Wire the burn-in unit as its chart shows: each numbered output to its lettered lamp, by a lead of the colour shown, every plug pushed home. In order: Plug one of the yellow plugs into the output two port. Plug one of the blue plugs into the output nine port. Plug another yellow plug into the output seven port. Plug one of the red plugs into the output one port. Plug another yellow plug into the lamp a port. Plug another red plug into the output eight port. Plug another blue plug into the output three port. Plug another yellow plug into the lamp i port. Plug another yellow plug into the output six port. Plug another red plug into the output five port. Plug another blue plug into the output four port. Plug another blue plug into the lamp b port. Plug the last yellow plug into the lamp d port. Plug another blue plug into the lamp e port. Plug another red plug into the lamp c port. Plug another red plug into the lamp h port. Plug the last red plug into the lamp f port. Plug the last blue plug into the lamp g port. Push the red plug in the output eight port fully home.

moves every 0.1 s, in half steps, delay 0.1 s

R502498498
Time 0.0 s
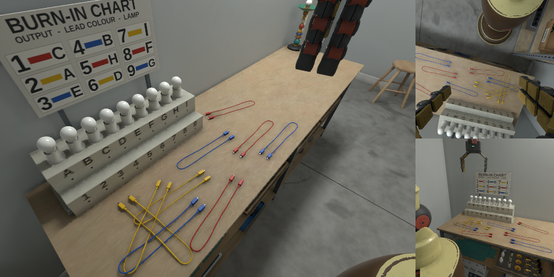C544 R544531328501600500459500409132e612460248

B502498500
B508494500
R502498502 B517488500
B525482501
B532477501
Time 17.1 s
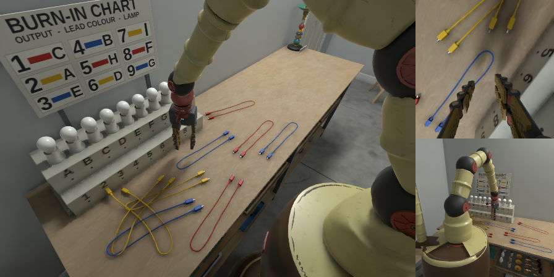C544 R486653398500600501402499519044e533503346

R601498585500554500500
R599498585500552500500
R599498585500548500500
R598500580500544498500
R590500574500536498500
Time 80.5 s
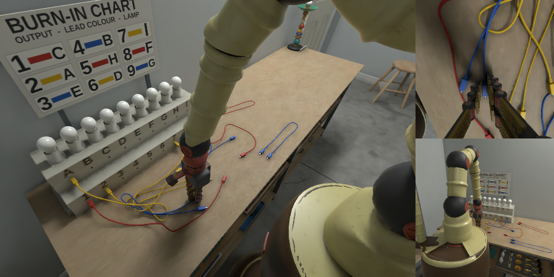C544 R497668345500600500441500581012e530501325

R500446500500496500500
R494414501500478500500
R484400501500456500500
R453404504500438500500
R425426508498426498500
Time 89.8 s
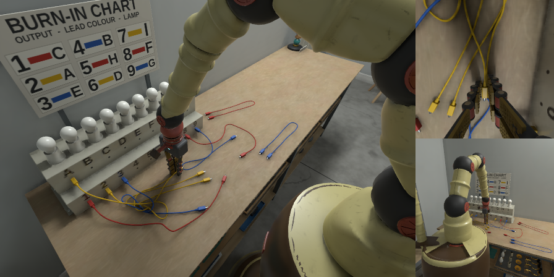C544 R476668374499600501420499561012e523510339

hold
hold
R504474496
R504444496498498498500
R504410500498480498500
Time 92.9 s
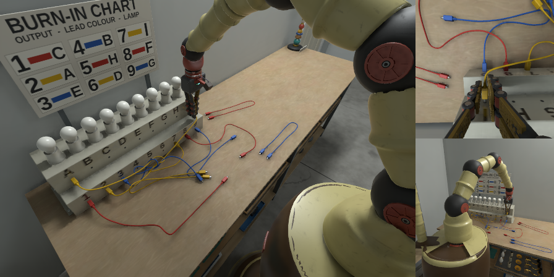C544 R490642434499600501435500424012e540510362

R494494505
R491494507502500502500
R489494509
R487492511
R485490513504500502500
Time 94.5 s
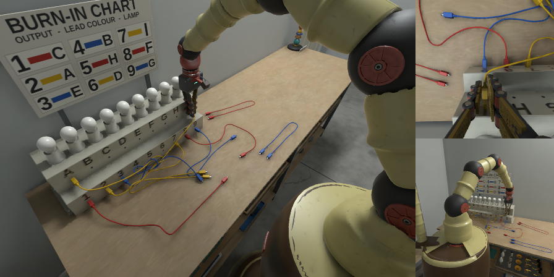C544 R488642436500600501435501424012e538513363

R504500496
R504500496498500498500
hold
hold
R502500498
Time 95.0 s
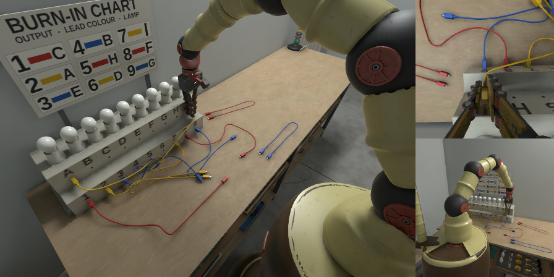C544 R488642436501600500435500424012e538513364

R502500500498500500512
hold
hold
R502500500500500498500
hold
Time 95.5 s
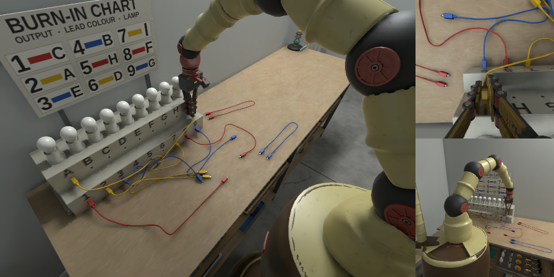C544 R488642436501600499435499424012e538513364

R502500498
hold
hold
hold
R498498500500502500500
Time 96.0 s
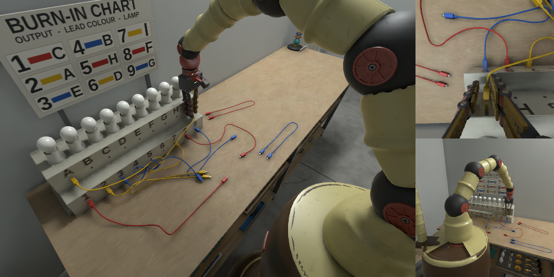C544 R488643436501600499435500424024e538514364

R498500502500504498476
R498498502
hold
hold
hold
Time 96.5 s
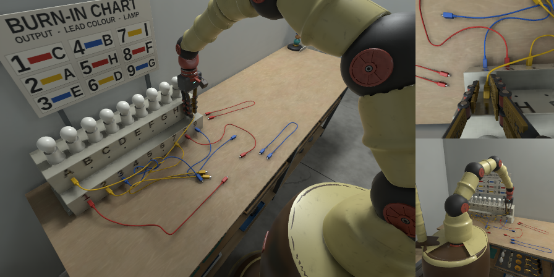C544 R488643437502600499433501425021e537515365

hold
hold
hold
hold
hold
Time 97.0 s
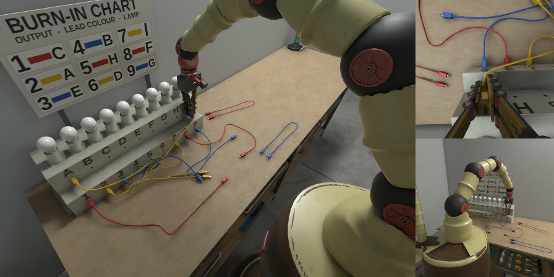C544 R487643436502600498434500425012e537515365

R502494502
R498494504502500502500
R495492508
R491492511
R489492513504500502500
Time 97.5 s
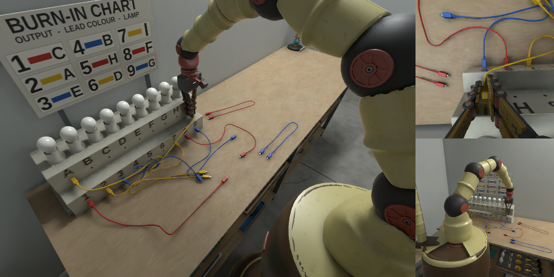C544 R487643437502600498434500425011e537515365

R487490515
R485490517
R485490517506502504500
R500496500502500502500
hold
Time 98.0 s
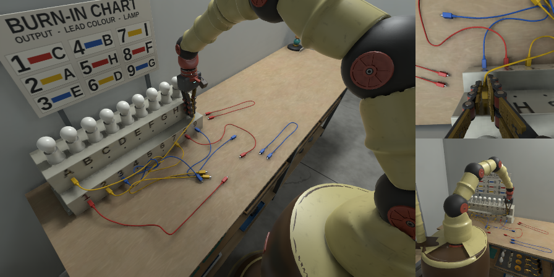C544 R487643437502600498434500425011e536517366

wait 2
R500496502
hold
R502496500504502500500
R504500498502502500500
R504502496500500498500
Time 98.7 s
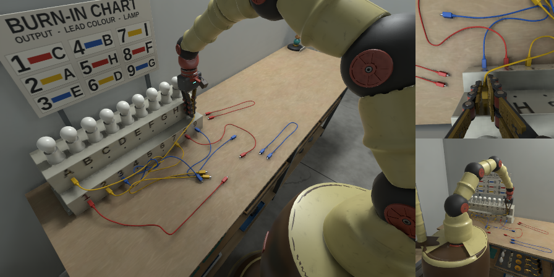C544 R487643437502600498434500425011e537515365

R504502496498500498500
hold
hold
R502496498500500500500
hold
hold
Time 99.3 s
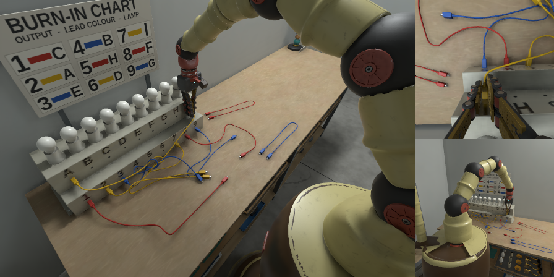C544 R487643437502600498434500425011e537515365

hold
R502496496
hold
hold
hold
R502496496500500500514
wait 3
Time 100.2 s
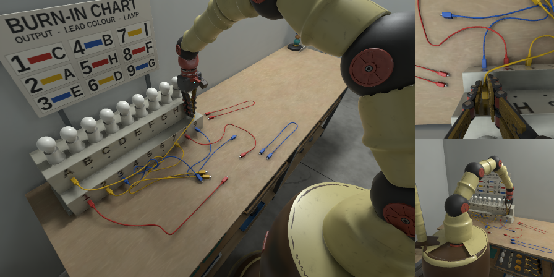C544 R487643436502600498434500425014e537515365

hold
hold
R500494498
R504486496
R509474493
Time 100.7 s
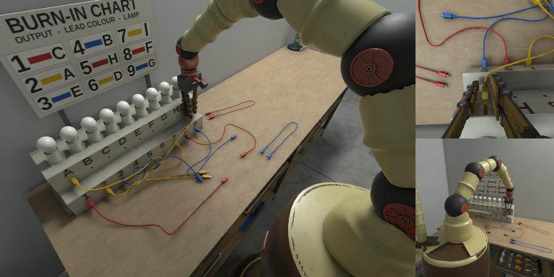C544 R487643436502600498434500425025e537515365

R509456485
R504444474500500498519
R503450442
R504466406
R506486382
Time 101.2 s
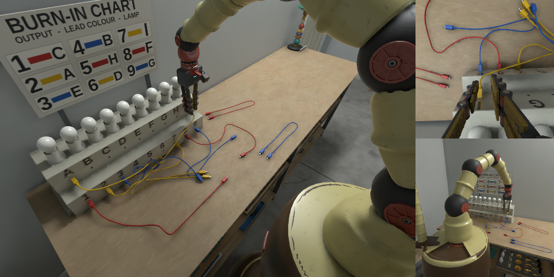C544 R489633428503600498434501425027e539506359

R506496376
R509506374
R508506376
R508508376496500500500
R508512378
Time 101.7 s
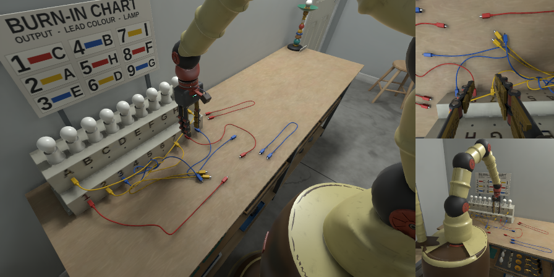C544 R490633396503600499434501425044e542493341

R507528392
R507544410
R506552446
R504546478
R502526496
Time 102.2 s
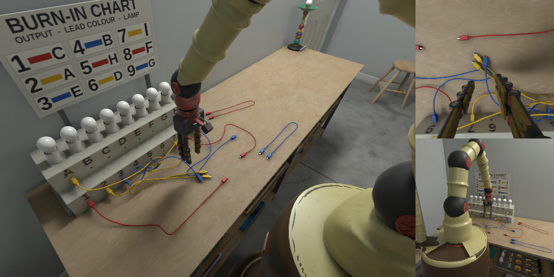C544 R492643373503600498434501425044e540491332

R502506498
hold
hold
R498512502500500500470
R494530503502500502500
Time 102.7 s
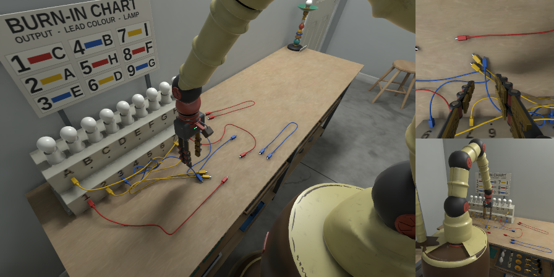C544 R492646373503600498434500425044e539493333

R494546503
R494550501502500504500
R498550502504500504500
R502542500
R502532498
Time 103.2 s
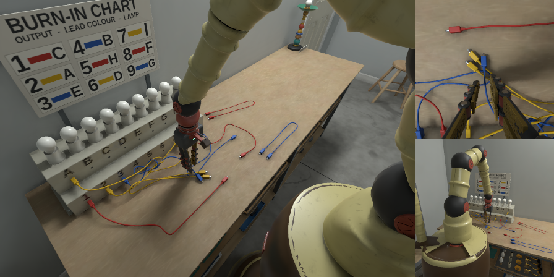C544 R490659374501600499434500425018e534500337

R502522498502500502500
R500510498
hold
hold
R502496500500500500486
hold
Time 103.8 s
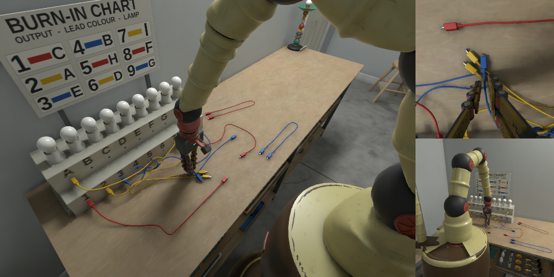C544 R490663374500600500434500425014e532503339

hold
hold
hold
hold
hold
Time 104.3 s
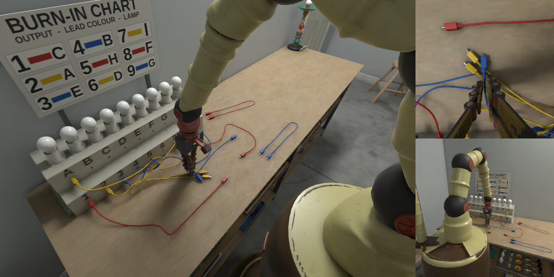C544 R490663374500600500434500425004e532503339

hold
hold
hold
hold
hold
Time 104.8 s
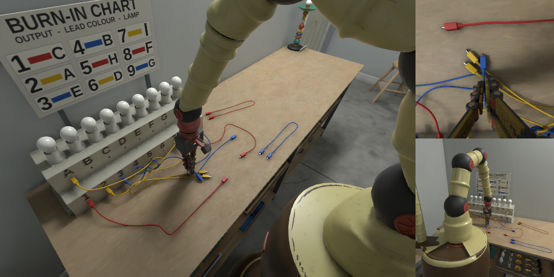C544 R490663374500600500434500425002e532503339

R509482491
R518466481
R526460474
R533464467
R535476463
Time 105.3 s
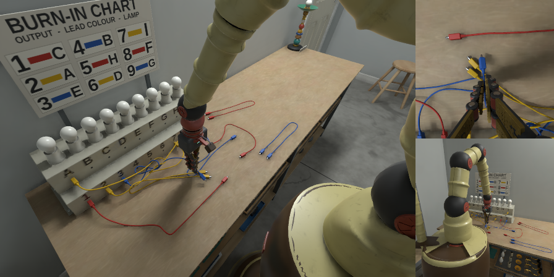C544 R494657370500600500434500425002e536498335

R538486459
R538496457
R538496457
R540498457
R540498457
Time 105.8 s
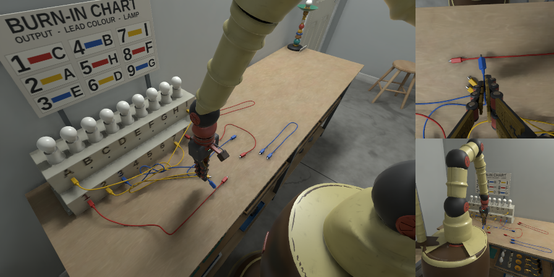C544 R503655360500600500434500425002e541492329

R538498459
R531496464
R520498478
hold
hold
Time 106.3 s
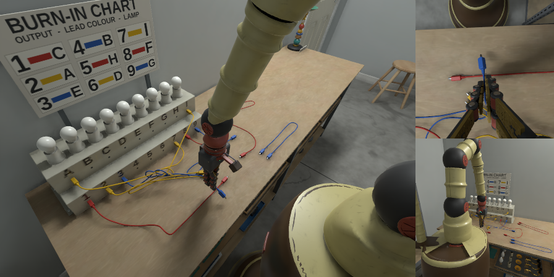C544 R510655351500600500434500425002e545490325

hold
hold
hold
R504496498
R508496499
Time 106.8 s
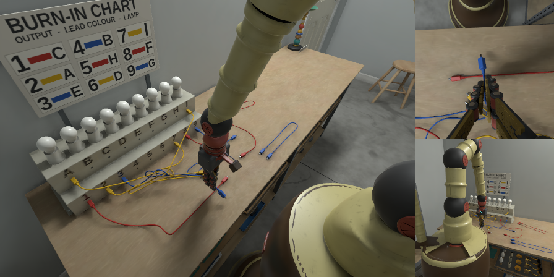C544 R510655351500600500434500425002e544490325

R512496499
R514498497
R516498497
R516498497
R514496497
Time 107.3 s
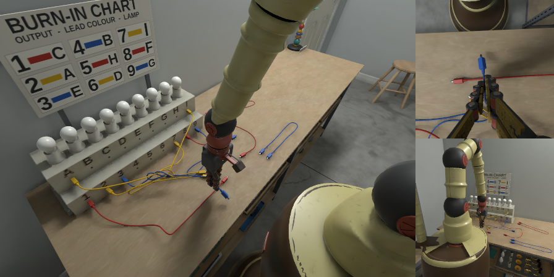C544 R513655351500600500434500425002e546489325

R514496497
R514496499
R514496499
R514498499
R514498497
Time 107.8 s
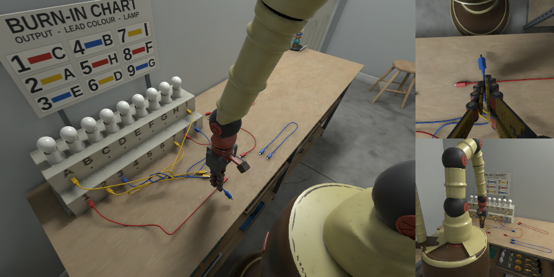C544 R516655350500600500434500425002e547489324

R514498497
R514496497
R514496497
R514496497
R516496497
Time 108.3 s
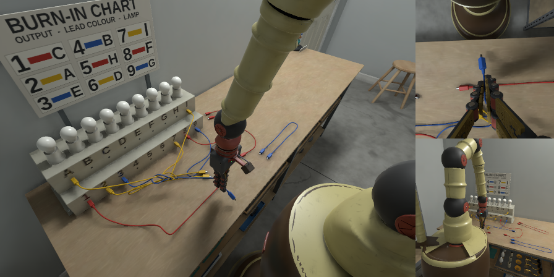C544 R519655350500600500434500425002e549488324

R516498499
R516498497
R500496500
hold
hold
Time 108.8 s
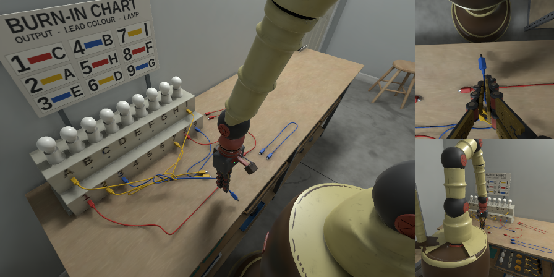C544 R520655350500600500434500425002e550488324

hold
hold
hold
R497508490
R492518477
R489524469
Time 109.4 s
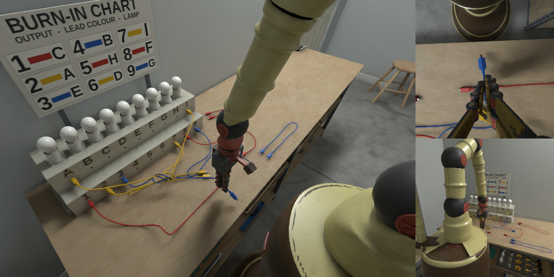C544 R520656349500600500434500425002e549488324

R487524469
R488528473
R490532479
R495532488
R500528494500500502514
